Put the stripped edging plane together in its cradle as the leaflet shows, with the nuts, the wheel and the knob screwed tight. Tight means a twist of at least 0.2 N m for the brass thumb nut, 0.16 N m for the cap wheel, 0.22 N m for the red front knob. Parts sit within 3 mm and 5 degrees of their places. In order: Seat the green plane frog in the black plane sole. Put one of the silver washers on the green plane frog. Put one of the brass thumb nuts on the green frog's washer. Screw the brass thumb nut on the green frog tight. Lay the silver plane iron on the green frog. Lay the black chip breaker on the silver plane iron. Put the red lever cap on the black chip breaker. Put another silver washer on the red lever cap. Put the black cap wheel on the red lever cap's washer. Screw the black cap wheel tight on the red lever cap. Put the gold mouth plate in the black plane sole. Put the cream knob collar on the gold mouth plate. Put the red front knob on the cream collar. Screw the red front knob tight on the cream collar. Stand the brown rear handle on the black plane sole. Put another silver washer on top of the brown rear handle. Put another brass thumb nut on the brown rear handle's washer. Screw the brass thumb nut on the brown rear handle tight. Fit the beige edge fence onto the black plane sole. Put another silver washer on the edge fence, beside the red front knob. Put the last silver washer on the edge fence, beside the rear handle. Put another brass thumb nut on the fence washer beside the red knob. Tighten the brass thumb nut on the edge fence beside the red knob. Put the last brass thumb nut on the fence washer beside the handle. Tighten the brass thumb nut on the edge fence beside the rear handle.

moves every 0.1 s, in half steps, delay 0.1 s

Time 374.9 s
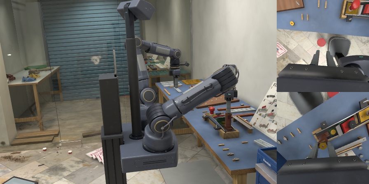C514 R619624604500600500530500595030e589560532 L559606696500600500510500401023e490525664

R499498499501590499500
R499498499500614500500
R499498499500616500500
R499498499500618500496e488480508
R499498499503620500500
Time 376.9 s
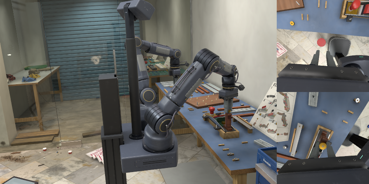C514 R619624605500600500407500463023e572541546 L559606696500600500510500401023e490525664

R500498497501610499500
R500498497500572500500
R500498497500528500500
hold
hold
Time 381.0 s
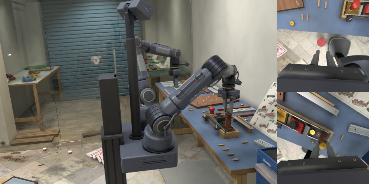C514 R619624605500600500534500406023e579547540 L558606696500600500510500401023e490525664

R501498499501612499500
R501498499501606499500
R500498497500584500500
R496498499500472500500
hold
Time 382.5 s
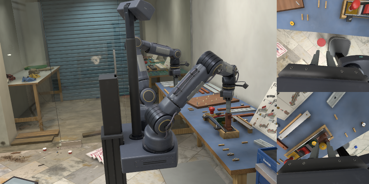C514 R619624605500600500458500409025e576544543 L559606696500600500510500401023e490525664

R499498499501554499500
R499498499500546500500
R499498499500518500500
hold
hold
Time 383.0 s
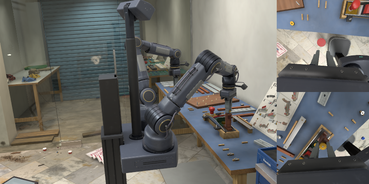C514 R619624604500600500435500424024e574543544 L559606696500600500510500401023e490525664

R499498499501528499500
R499498499501552499500
R497498500500544500500
hold
hold
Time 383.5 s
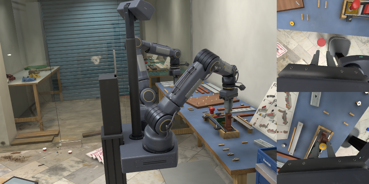C514 R619624604500600500418500442023e573542546 L559606696500600500510500401023e490525664

hold
R499498499501502499515
R499498499501502499507
hold
hold
hold
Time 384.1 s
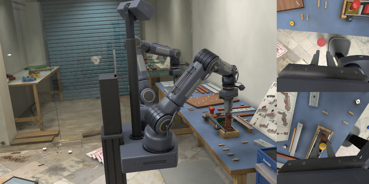C514 R619624605500600500418500443027e573541546 L559606696500600500510500401023e490525664

hold
R499500499500482500500
R499500499500450500500
R500500497500424500500e518514484
R498498496500416500500
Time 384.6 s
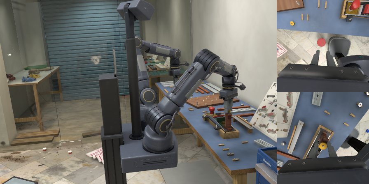C514 R619624605501600500432500427030e574543544 L559606696500600499510499401023e490525664

R497498497500414500500
R497498497500414500500
R499500499500434500492
hold
R499498499500504500500
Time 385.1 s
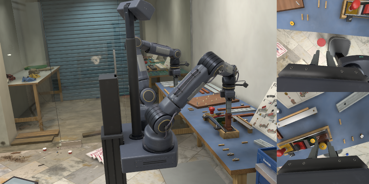C514 R619624605500600500492500400030e577545541 L559606696500600500510499401023e490525664

R497498497500528500500
R499498499500542500500
R499498499500546500492e497498506
R499498499500546500500
R499498499500546500500
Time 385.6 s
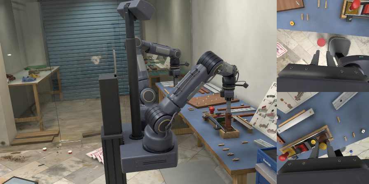C514 R619624605500600500465500406025e576544543 L559606696500600500510500401023e490525664

R499498499500546500500
R499498499500548500500
R499498499501548499500
R497498500501546499500
R497498500500544500500
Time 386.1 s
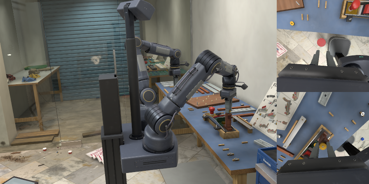C514 R619624604500600500431500428024e574542545 L559606696500600500510500401023e490525664

R499498499500544500500
R499498499501546499500
R500498497501548499500
R499498499500548500500e499498504
R500498497500548500500
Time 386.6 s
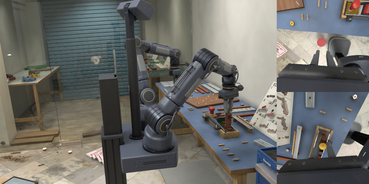C514 R619624605500600500409500459025e572541547 L558606696500600500510500401023e490525664

R500498497500548500500
R499498499501548499500
R500498500501538499500
hold
R500498497500506500500
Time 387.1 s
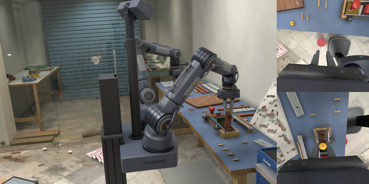C514 R619624605500600500400500495024e571540548 L558606696500600500510500401023e490525664

hold
hold
R500498497501498499514
R500498497501498499506
hold
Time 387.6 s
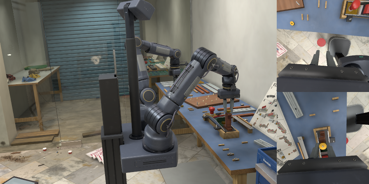C514 R619624605500600500400500496031e571540548 L559606696500600499510499401023e490525664

R499500499
R499500499500478500500
R496500499500438500500
R497498497500408500500
R497498497500398500500
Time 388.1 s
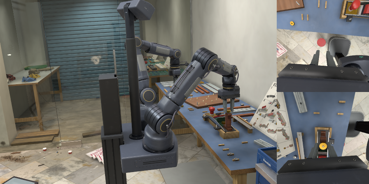C514 R619624605500600500408500461030e572541546 L559606696500600499510499401023e490525664

R500498497499396499500e520518481
R499500499499396499500
R499500499500396500500
R499498499500398500500
R499498499500420500492
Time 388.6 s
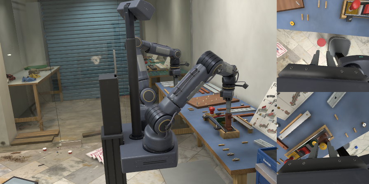C514 R619624605500600500475500403030e577545542 L559606696500600499510499401023e490525664

R497498497500460500500
R497498497500500500500
R497498497500528500500
R499498499500542500500
R499498499500546500492
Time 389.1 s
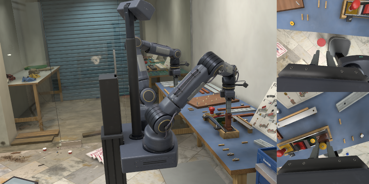C514 R619624605500600500477500403024e576544542 L559606696500600500510500401023e490525664

R499498499500546500500e499498504
R499498499500494500500
hold
hold
hold
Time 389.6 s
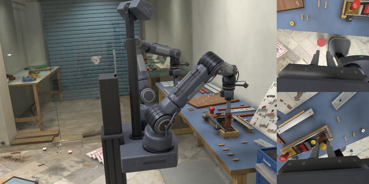C514 R619624605500600500472500404024e577545542 L559606696500600500510500401023e490525664

hold
R497500497500540500500
R496500499501572499500
R496498499501560499500
R499498499
hold
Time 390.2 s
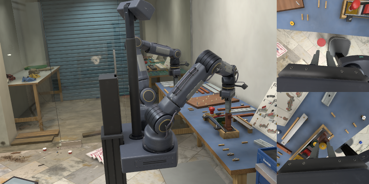C514 R619624605500600500441500420025e575543544 L558606696500600500510500401023e490525664

hold
R500498497500530500500
R500498497500554500500
R499498499500544500500
hold
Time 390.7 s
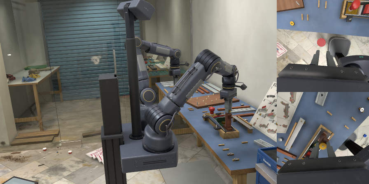C514 R619624605500600500423500436024e573542545 L559606696500600500510500401023e490525664

R499498499
hold
R499498499500504500500
R499498499500528500500
R499498499501552499500
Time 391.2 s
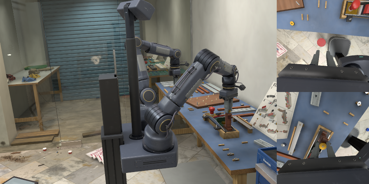C514 R619624605500600500418500443024e573542546 L559606696500600500510500401023e490525664

R499498499501544499500
R499498499500522500500
R499498499500506500500
hold
R499498499501502499514
R499498499501502499506
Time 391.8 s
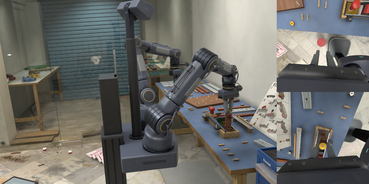C514 R619624605500600500408500460024e572541547 L559606696500600500510500401023e490525664

hold
R498498496500500500500
hold
hold
R499496499 L500498497500500500504
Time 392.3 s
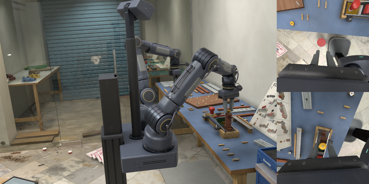C514 R619624605500600500408500460030e572541547 L559606696500600500510500401023e490525664

R497484497 L511502491500506500500
R495472490 L525508482500514500500
R485468465 L552516466500526500500
R475474435 L574524454501536499497
R467480403 L596532441501546499500
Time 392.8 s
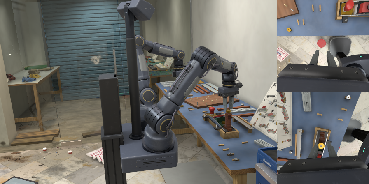C514 R617618598500600500408500460030e568537541 L569609690500600499493499400027e498524667

R460484383500498500500 L606534436501550499500
R455484373 L611536433500552500507
R452482371500498500500 L613536432501554499500
R452482371 L613538432500554497500
R452484374500498503500 L611536433500554497500
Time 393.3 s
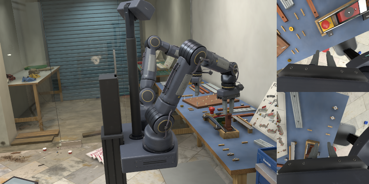C514 R605614564501600501409501459030e549528521 L599620672500600500446500416024e525528669

R454484372 L613538435499554499500
R454484369499498501500 L614538433501554499500
R454482372 L613536435501554499500
R452482374500498500500 L611534436500554497500
R454482372500498500500 L613536435500554497500
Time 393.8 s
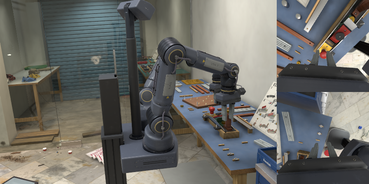C514 R595610535501600501410501457030e525525510 L626629657499600500415499447024e554540665

R454484372 L611536436500552497500
R455484379499498501500 L600534442501548499500
R457484386 L587530452501542499500
R462486399 L570532461501534499500
R470490422497498500500 L548532473500522497500
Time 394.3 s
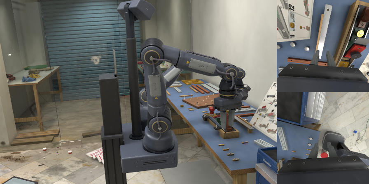C514 R584607505501600502410501456030e509524511 L650638642499600500401499484024e575560655

R479492446 L526530489500512497500
R488494468 L510524498
R494496486 L500514503
L497506503500500500500
R497498500
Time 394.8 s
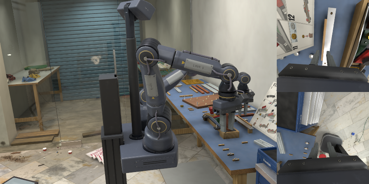C514 R581606497500600500410501455030e507524512 L654643641500600501401500490024e579565653

hold
L497498500
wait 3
L497498503
R499500504
L497498503
hold
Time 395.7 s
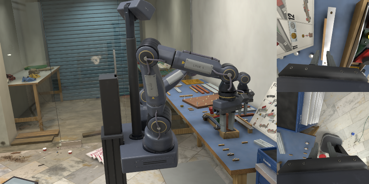C514 R581606497500600500410500456030e507524511 L654643641500600500401500490024e578565653

R497498500
hold
L499504501
L499514501
L499526501
L497530500499500499500
L497526500
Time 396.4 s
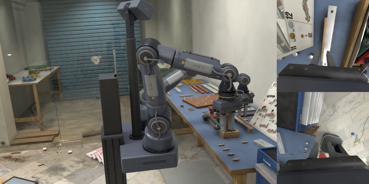C514 R581606497500600500410500455030e507524511 L654647641500600500401500490024e579567654

L497520500
L499512499
hold
hold
L499498501500500500476
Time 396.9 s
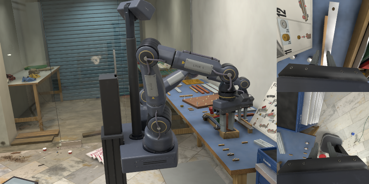C514 R581606497500600500410500455030e507524511 L654651641500600500401500490024e580568654

hold
hold
hold
L497498500
hold
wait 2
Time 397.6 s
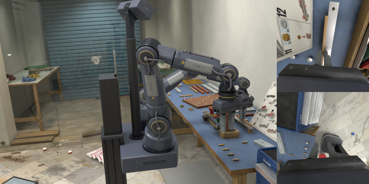C514 R581606497500600500410500455030e507524511 L654651641501600500401500490008e580568654

L497484500
L494464500
L485432502
L472408501
L459390504
L448384504499500501500
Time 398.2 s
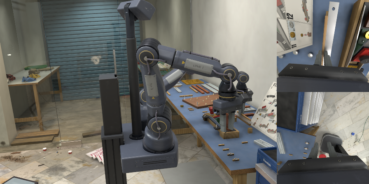C514 R581606497500600500410500455030e507524512 L649634641501600500401501490008e573557655

L431392505
L414408506
L394436507
L380462508
L373486509
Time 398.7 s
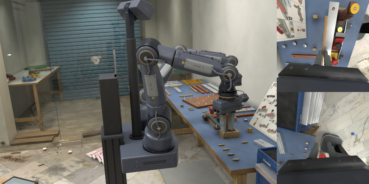C514 R581606497500600500410500455030e507524512 L630615643500600500401500490008e552537661

L374502508
L389528507
L408550506
L445576504
L473592503
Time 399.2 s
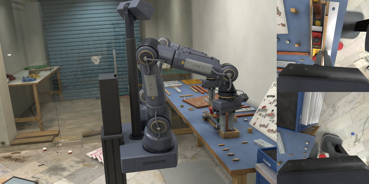C514 R581606497500600500410500456030e508524511 L603621644500600500401500490008e535530666

L492588500
L496570499
L496546499
L497528500
L499510501
